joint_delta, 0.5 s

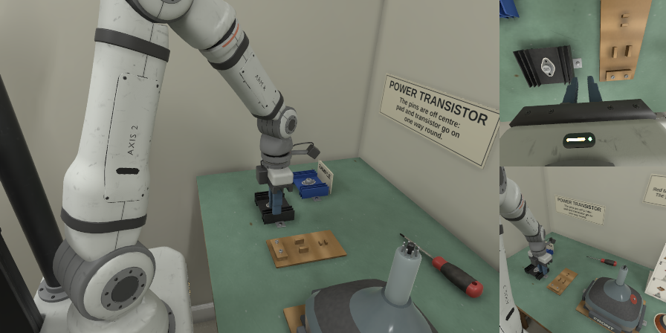R joints -33 15 125 -1 41 35, 402 221 831, 0 -1 -100, -3 -100 1, 18. Torso joints 363. Camera 189 -386 1285, 21 86 -47, 97 -24 -1

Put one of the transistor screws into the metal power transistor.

R572461597495445438497
